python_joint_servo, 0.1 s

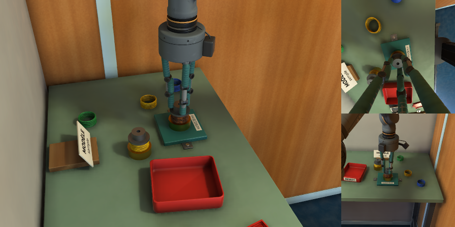R joints 53 -31 58 82 -13 47 -155, 561 -297 76, 0 0 -100, -86 -50 0, 30. Torso joints 883. Camera 761 396 580, -20 -78 -59, -97 25 0
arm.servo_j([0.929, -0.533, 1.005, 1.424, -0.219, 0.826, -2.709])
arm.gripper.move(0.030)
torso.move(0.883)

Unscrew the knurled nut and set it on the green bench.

arm.servo_j([0.933, -0.539, 1.006, 1.422, -0.219, 0.827, -2.798])
arm.gripper.move(0.017)
